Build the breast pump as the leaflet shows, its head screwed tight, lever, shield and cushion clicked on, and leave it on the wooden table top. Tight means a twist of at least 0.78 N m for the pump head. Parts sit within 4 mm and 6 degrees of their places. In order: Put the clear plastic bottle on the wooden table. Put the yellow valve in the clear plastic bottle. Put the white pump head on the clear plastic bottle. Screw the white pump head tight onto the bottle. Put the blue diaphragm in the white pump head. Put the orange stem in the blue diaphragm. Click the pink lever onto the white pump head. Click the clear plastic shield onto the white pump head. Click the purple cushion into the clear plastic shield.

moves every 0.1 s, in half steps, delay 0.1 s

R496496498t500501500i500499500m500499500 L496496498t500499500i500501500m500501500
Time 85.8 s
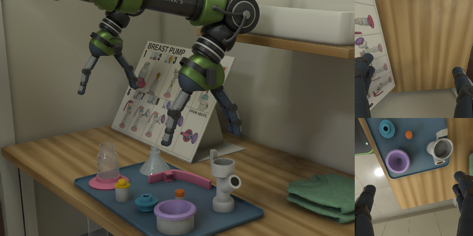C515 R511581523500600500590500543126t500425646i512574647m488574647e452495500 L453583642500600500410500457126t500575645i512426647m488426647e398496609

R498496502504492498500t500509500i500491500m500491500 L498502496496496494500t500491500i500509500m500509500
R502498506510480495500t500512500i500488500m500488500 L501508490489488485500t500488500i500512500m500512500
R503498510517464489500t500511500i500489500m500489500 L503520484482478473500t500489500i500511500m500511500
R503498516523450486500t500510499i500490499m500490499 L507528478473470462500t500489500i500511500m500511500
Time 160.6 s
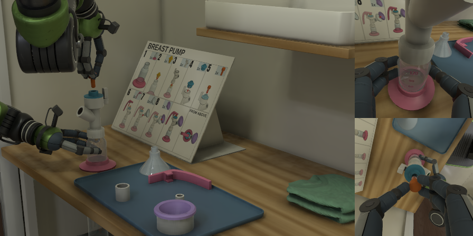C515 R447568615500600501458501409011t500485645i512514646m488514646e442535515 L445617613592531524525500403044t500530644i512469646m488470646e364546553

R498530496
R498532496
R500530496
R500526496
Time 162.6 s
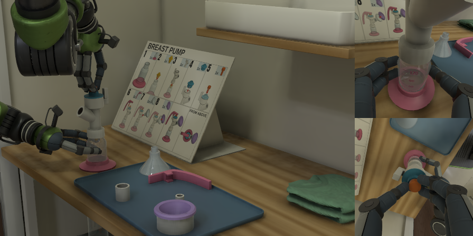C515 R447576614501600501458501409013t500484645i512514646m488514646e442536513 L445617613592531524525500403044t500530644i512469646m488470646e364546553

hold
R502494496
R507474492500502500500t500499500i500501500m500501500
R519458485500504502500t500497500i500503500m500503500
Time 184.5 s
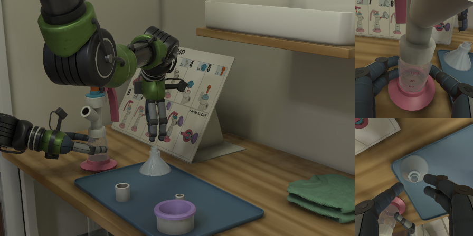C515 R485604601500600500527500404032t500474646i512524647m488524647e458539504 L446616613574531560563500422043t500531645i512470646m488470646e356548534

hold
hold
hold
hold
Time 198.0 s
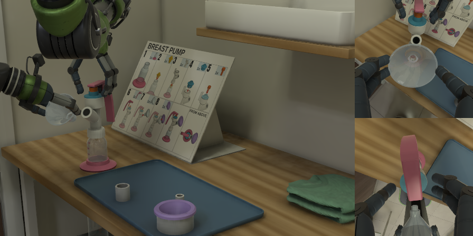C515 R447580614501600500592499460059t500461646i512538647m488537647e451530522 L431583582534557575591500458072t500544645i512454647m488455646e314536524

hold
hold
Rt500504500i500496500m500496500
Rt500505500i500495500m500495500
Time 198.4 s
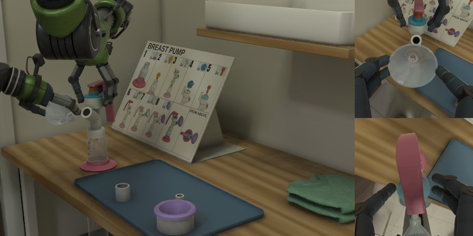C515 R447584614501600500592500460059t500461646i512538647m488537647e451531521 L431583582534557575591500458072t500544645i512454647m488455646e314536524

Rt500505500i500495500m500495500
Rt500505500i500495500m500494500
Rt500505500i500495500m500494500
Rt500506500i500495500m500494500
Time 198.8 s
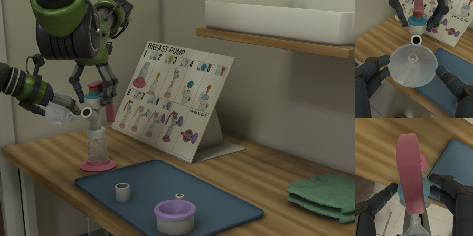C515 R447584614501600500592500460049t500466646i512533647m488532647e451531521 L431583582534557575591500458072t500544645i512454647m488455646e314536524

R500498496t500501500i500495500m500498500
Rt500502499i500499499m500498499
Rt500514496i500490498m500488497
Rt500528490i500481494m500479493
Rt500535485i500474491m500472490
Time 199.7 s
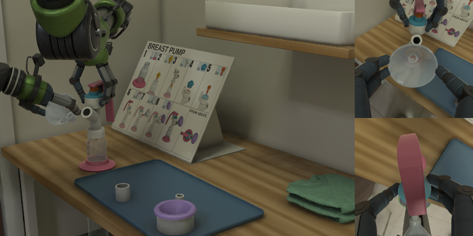C515 R447584614501600500592499460039t500472644i512528646m488529647e451531521 L431582582534557575591500458072t500544645i512454647m488455646e314536524

hold
hold
L508496505
L515490515
L524484526502498502500
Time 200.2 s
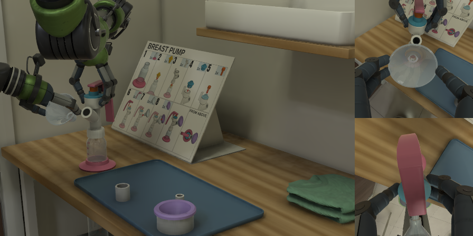C515 R447584614501600500592499460039t500472644i512528646m488529647e451530521 L432582582534557575591500458072t500544645i512454647m488455646e315537524

L528482532
L528486532
L524492530502498500500
L516500523
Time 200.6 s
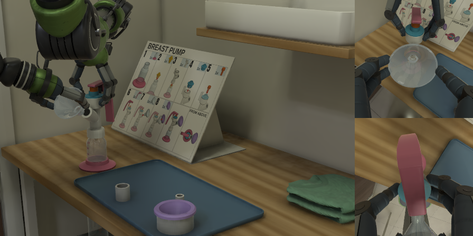C515 R447584614501600500592499460039t500472644i512528646m488529647e451530521 L436580588533557575591501459072t500544645i512454647m488455646e321539522

L511504517
hold
L502502502
hold
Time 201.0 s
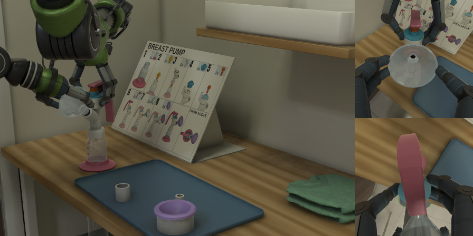C515 R447584614501600500592499460039t500472644i512528646m488529647e451531521 L438581591533556576592501460072t500544645i512454647m488455646e324541522

L502502500
L502502502
L502504502
L502502502
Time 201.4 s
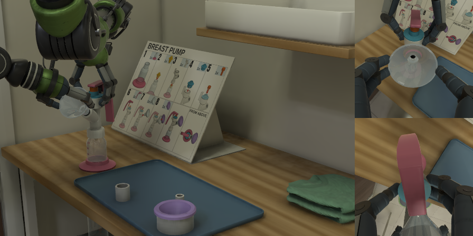C515 R447584614501600500592499460039t500472644i512528646m488529647e451531521 L438581591533556576592501460072t500544645i512454647m488455646e325541522

L502502502
hold
hold
L502500498
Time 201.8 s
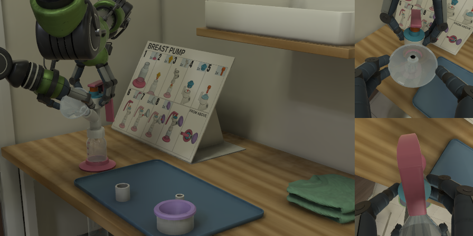C515 R447584614501600500592499460039t500472644i512528646m488529647e451531521 L438582592533556576592501460072t500544645i512454647m488455646e325541522

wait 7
L502500500
L502502504
L502504506
L502504504
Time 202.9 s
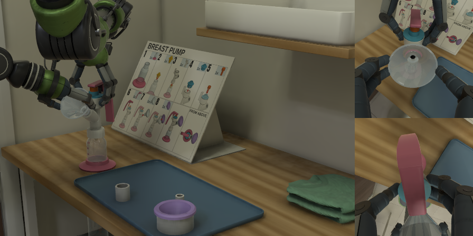C515 R447584614501600500592499460039t500472644i512528646m488529647e451530521 L439582592533556576592501460072t500544645i512454646m488455646e326541522

hold
L502500500
hold
hold
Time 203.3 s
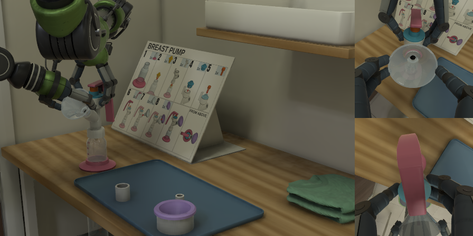C515 R447584614501600500592499460039t500472644i512528646m488529647e451530521 L439582593533556576592501460072t500544645i512454647m488455646e327541522

hold
Lt500495500i500505500m500505500
Lt500501500i500501500m500500501
Lt500501500i500498500m500498500
Lt500502500i500497500m500497500
Lt500503500i500496500m500496500
Lt500506500i500496500m500496500
Lt500505500i500498500m500498500
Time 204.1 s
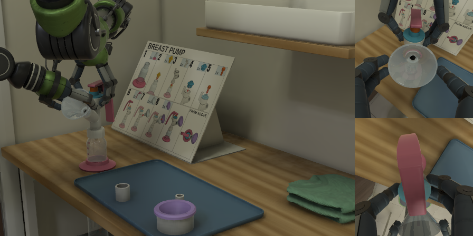C515 R447584614501600500592499460039t500472644i512528646m488529647e451531521 L439582593533556576592501460078t500547645i512451647m488452647e327541522

Li500501500
L498496494500500502500t500501500i500501500
L495490486498498502500
L491486479498498504500
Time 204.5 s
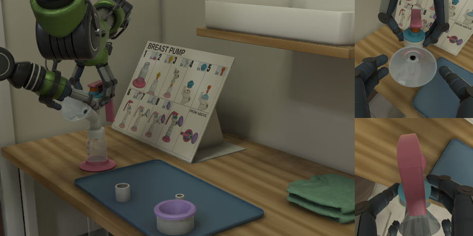C515 R447584614501600500592499460039t500472644i512528646m488529647e451531521 L439582593533556576592501460084t500551645i512450647m488450647e327541522

L490482477498498502500
L493486481
hold
Rt500531488i500474491m500470489
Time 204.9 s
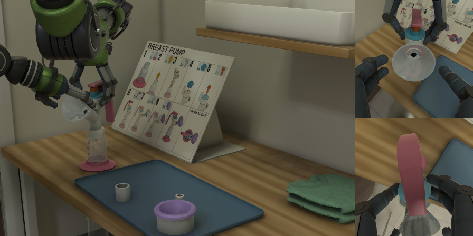C515 R447584614501600500592499460039t500472644i512528646m488529647e451531521 L437580590531558576592502461084t500551645i512450647m488450647e324541522

hold
hold
Lt500491500i500508500m500508500
Lt500487500i500512500m500511500
Lt500487500i500512500m500511500
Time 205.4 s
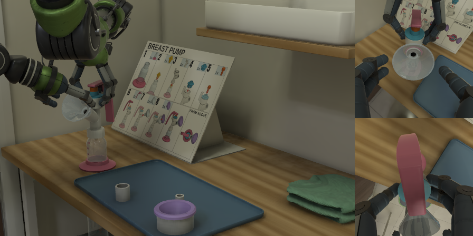C515 R447585614501600500592499460039t500472644i512528646m488529646e451531521 L437580590531558576592502461081t500550645i512451647m488451647e324540523

Lt500488500i500512500m500512500
Lt500488500i500512500m500512500
Lt500489500i500512500m500512500
Lt500496499i500503499m500503499
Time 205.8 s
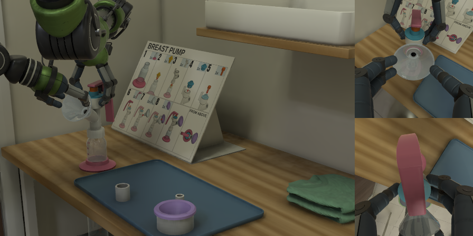C515 R447585614501600500592499460039t500472644i512528646m488529646e451531521 L437580590531558576592502461050t500534645i512466647m488465647e324540523

Lt500486496i500511497m500512497
Lt500497499i500503499m500503499
Lt500487497i500511498m500512498
Lt500505503i500498502m500499502
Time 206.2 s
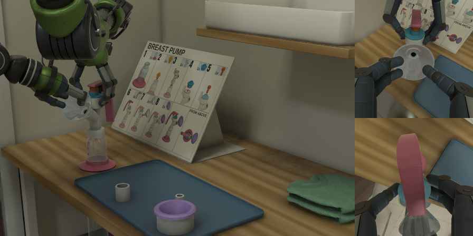C515 R447585614501600500592499460039t500472644i512528646m488529646e451531521 L437580590531558576592502461029t500522643i512476645m488476645e324540523

Lt500505502m500498501
hold
hold
hold
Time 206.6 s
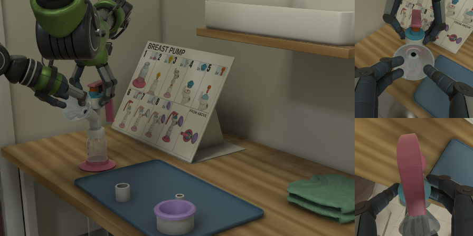C515 R447585614501600500592499460039t500472644i512528646m488529646e451531521 L437580590531558576592502461033t500525645i512475647m488476646e324540523

hold
L502508502504500498500
L503516508506500496500
L505518512
L507514513504500498500
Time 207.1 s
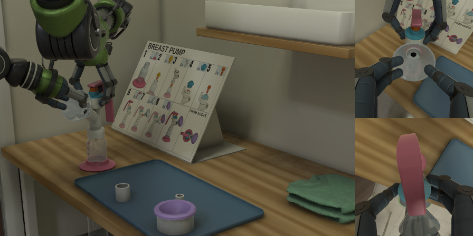C515 R447585614501600500592499460039t500472644i512528646m488529646e451531521 L437581591532556577592502461034t500526645i512475647m488475646e324541523

L507512515
L509510515
L509512515
L509514517t500502501m500498501
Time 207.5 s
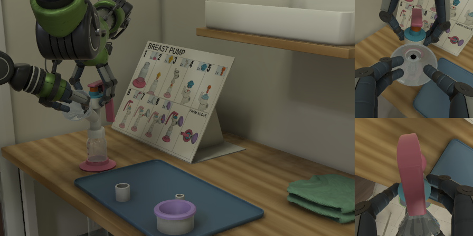C515 R447585614501600501592499460039t500471645i512528646m488529646e451530521 L439583593532555577592502461031t500524645i512475647m488477646e326541522

L509516519t500504501
L509516521t500507502m500494502
Lt500509502i500496500m500492502
R497504492498498502500 L507512511t500511503i500494501m500490503
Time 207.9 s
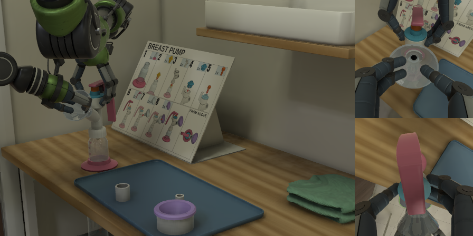C515 R447585615501600501592499460040t500471645i512528646m488528646e451530522 L439585596532555577592502461021t500519643i512479646m488481645e328542522

Lt500513503i500492502m500488503
Lt500515503i500490502m500486503
Lt500517504i500489503m500484504
Lt500518504i500488503m500483504
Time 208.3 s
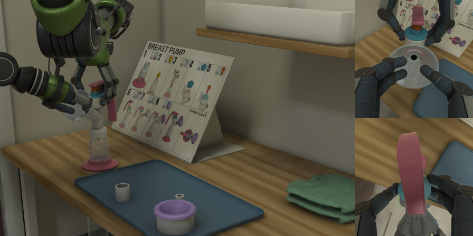C515 R447585615501600501592499460040t500471645i512528646m488528646e452530522 L440585596532555577592502461021t500519644i512480645m488482645e329542522

L505510508t500520504i500487503m500481504
L507512513t500521504i500486503m500480504
L509514515t500523503i500485502m500478503
Rt500533486m500473491 Lt500525503i500484502m500477503
L507516513t500526503i500483503m500475503
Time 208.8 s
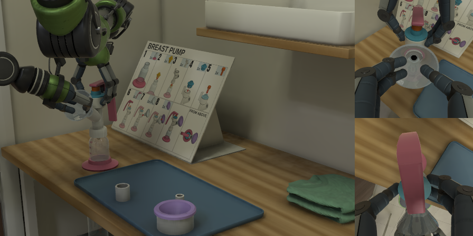C515 R447584615501600501592499460040t500471645i512528646m488528646e452530522 L440585596532554578592502461021t500519644i512480646m488482645e329542522

Lt500527503i500482503m500474503
Lt500529503i500480503m500472503
Lt500530503i500479503m500470503
Lt500532503i500478503m500469504
Lt500533502i500477503m500467503
Lt500535502i500476503m500466503
Lt500536502i500475503m500464503
Lt500538502i500474503m500463503
Li500473503m500461503
Li500472503m500459502
Lt500539502i500471503m500458502
Li500470502m500457501
Lt500540502i500469502m500455501
L504512502i500468502m500454501
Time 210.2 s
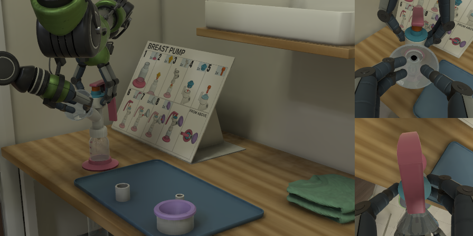C515 R447584615501600502592499460040t500471645i512528646m488528646e452530522 L440585597532554578592502461021t500519644i512480646m488482645e330542522

L498504494i500467502m500452500
R497502490498500502500 L495498484i500467502m500452500
R500500496500500500500t500530488i500476493m500476492 L491492479i500469502m500453499
R502500498t500514496i500489498m500489498 L492490477m500455498
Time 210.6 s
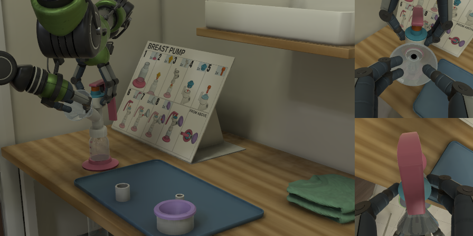C515 R447584615501600501592500460040t500471645i512528646m488528646e452530522 L439584595532555577592502461032t500523646i512473647m488476647e328542522

R504500498502500498500t500499500i500501500m500499500 L490488477
Rt500499500i500503500m500501500 L487492481t500535500i500476500
Rt500498500i500503500m500502500 Lt500495499i500501498m500501499
Rt500497500i500504500m500503500 L500496496t500460494i500527496m500540498
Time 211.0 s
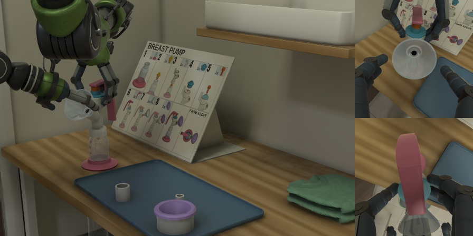C515 R448584615502600502592499460044t500468645i512530646m488530647e452530522 L438582592532555577592502461097t500556647i512448648m488435646e325541522

Rt500493500i500507500m500508500 Lt500446486i500539492m500553494
Rt500492500i500507500 Lt500455482i500536491m500545490
Rt500492501 Lt500475488i500523493m500527492
R500480498t500498501 Lt500522510i500491505m500490505
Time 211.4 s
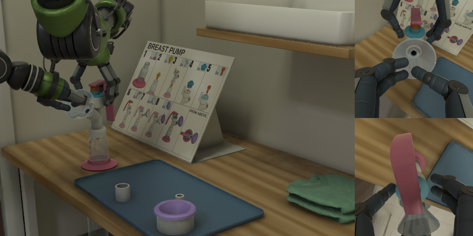C515 R448585615502600502592499460058t500461645i512536646m488537647e451530522 L438582592532555577592502461000t500500633i512487641m488489640e325541522

R500454498 Lt500528513m500483507
R507432490500502500500t500502500 Lt500525510
R513424479498504498500t500499500i500503500m500502500
R524434468498506498500t500490500i500511500m500511500
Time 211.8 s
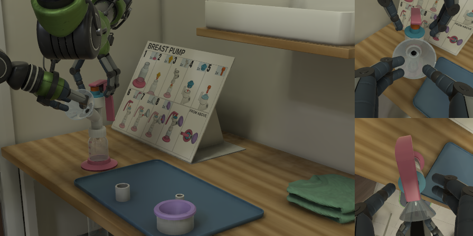C515 R448577615502600502591499460060t500460646i512538646m488538647e452530522 L438582592532555577592502461031t500524645i512476647m488476646e325541522

R529450460496508498500t500486500i500514500m500514500
R531468458496508498500
R531480462496508498500 L500498496
R526486468498506498500 L493486479
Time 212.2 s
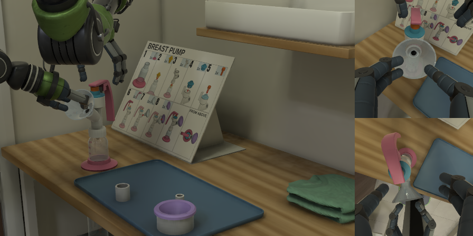C515 R453569609503600500590497456086t500447646i512551646m488551647e453532519 L438582592532555577592502461034t500526645i512475647m488475646e325541522

R522492471498506498500 L483470459498500502500t500502500i500498500m500498500
R518494477498506498500m500501500 L477456458485496509500t500511500i500490500m500489500
R513496479 L476450476465490520500t500513500i500488500m500487500
R514496477498504498500 L483450507446490528500
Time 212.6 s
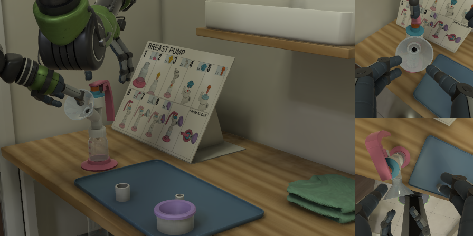C515 R457568605504600499588496452088t500446646i512552646m488552647e454534515 L435577586530559575592503462045t500532645i512470647m488470647e321539524

R520498471498506498500 L492454530436492532500
R538510448498512496500 L507458549430498529500m500498500
R558528418498520494500 L520458565428502527500
R566552392498526494500 L538466587428504523500i500499500
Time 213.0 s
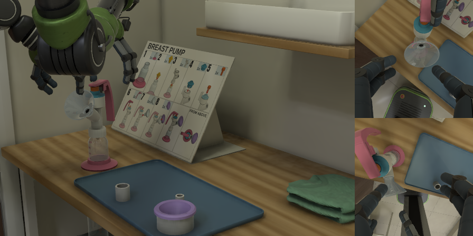C515 R461568599506600498586494448088t500446646i512552646m488552647e454536512 L434571591515586549593504464059t500539645i512463647m488462646e336544523

R562570382500528494500 L557476604428504521500
R556578380502530494500 L563486607437502520500
R553580377502530494500 L558494596447502518500
R551576375502532496500 L540498565465500512500
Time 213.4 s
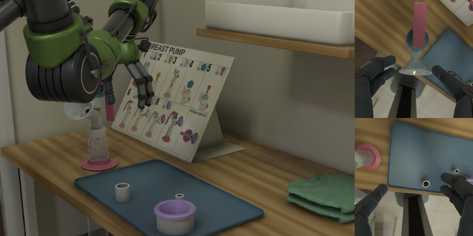C515 R472580580509600497576492435088t500446646i512552646m488552647e453544494 L443568607504599511592501461060t500539645i512462647m488462646e367547546

R549570369502534498500 L520498531481500507500
R549564365502536500500
R551560363502538502500
R555556363504538504500
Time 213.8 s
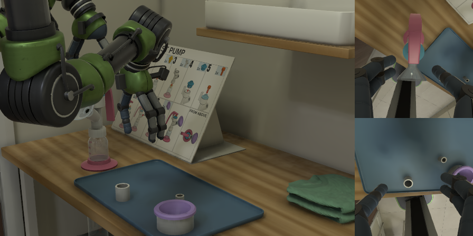C515 R481592558508600497561493421088t500446646i512552646m488552647e447547473 L447568613500600499592500461060t500539645i512462647m488462646e377543559

R559554366504540506500 L500500500
R559550370506540506500
R557546372504538506500
R550538387504534506500
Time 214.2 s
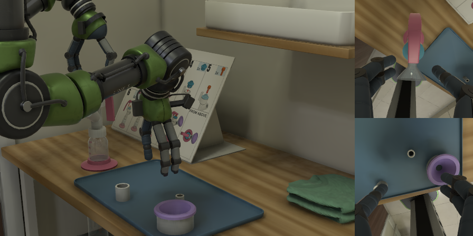C515 R491601536503600499542497409088t500446646i512552646m488552647e437547460 L447568613500600499592500461060t500539645i512462647m488462646e378542559

R540530407504528504500
R526520438502518502500
R514510467
hold
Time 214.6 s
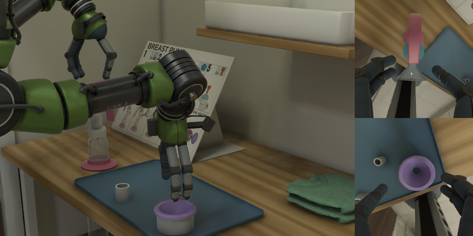C515 R497606521500600501527501404088t500446646i512552646m488552647e429546458 L447568613500600500592500461060t500539645i512462647m488462646e378543559

R500500496
R498500498500500500500
hold
hold
hold
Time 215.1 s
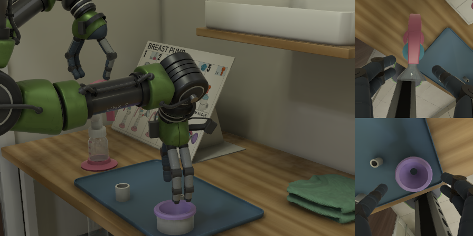C515 R498606521500600500527500404088t500446646i512552646m488552647e429546458 L447568613500600500592500461060t500539645i512462647m488462646e378543559

R500498500
L498500500
R500498502 L496500500
hold
hold
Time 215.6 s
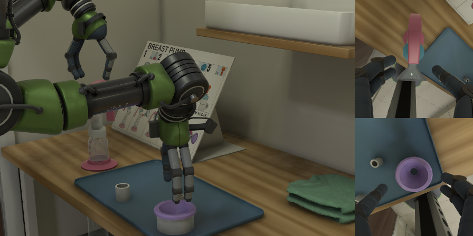C515 R498606521500600500527500404088t500446646i512552646m488552647e429546458 L447568613500600500592500461060t500539645i512462647m488462646e378543559

hold
R498512498
R496528500
R496544500
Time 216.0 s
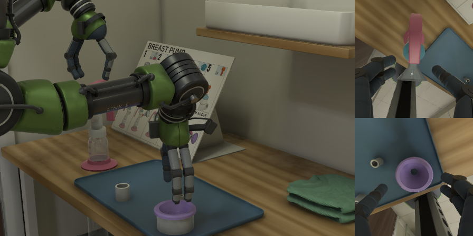C515 R498607521500600500527500404088t500446646i512552646m488552647e429546458 L446568613500600500592500461060t500539645i512462647m488462646e377543559

R496550500500502500500
R498546500
R498538500
R498524500
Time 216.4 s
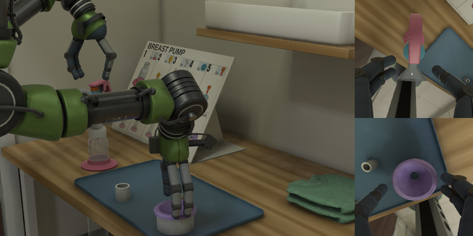C515 R497615521500600500526500403088t500446646i512552646m488552647e429546458 L447568613500600500592500461060t500539645i512462647m488462646e377543559

hold
R498502498500500500500
Rt500504500i500495500m500496500
Ri500494500
Rt500504500i500494500m500495500
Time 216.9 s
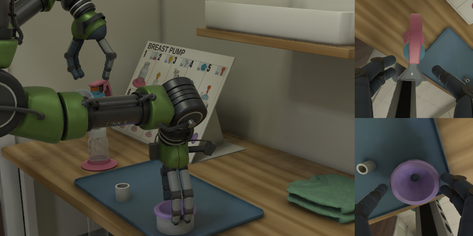C515 R497617521500600500526500403087t500447646i512551646m488552647e430546459 L447568613500600500592500461060t500539645i512462647m488462646e377543559

Rt500504500i500494500m500495500
Rt500500499i500499500m500495500
Rt500499500m500495500
Rt500503500i500497500m500499500
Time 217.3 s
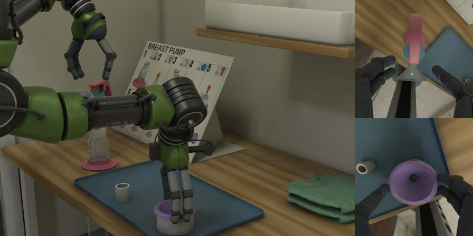C515 R497617521500600500526500403079t500450645i512547646m488546647e430546459 L447568613500600500592500461060t500539645i512462647m488462646e377543559

Rt500510500i500492500m500495500
Rt500517500i500488500m500490500
Rt500517499i500487499m500488499
Rt500517499i500485499m500487499
Rm500486499
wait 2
R500480500 L502508506502496500500
R498458500 L505522512502492500500
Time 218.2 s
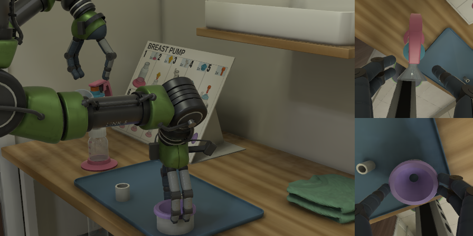C515 R497617521500600500526500403076t500452645i512546646m488545647e430546459 L447568613500600500592500461060t500539645i512462647m488462646e377543559

R496438502500498498500 L505540512502490500500
R489428507502496498500 L503554510500492498500
R470424532507486490500 L500560504
R446424560513474483500 L498558502
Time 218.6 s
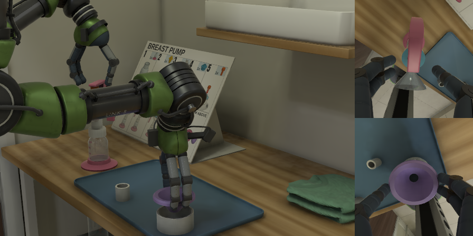C515 R497609522501600500527500404076t500452645i512546646m488545647e429546458 L448574615500600500594500465060t500539645i512462647m488462646e377543559

R422432587520462475500 L498548500
R407442600526456472500 L498538500t500496500i500504500m500504500
R401448605530454468500 L498522500t500495500i500505500m500505500
R395452605534454466500 L498512498i500505500m500505500
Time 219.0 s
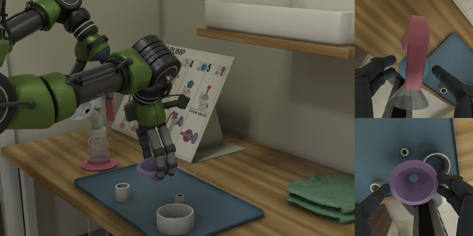C515 R486597534512599511544504410076t500452645i512546646m488545647e427545450 L448582616500600500594500466059t500539645i512463647m488463646e376543557

R393452603536454466500 Lt500495500i500505500m500505500
R391452601536454466500 Lt500495500i500505500m500505500
R391450599536454466500 Li500505500m500505500
R389450597538454467500 Lt500495500i500505500m500505500
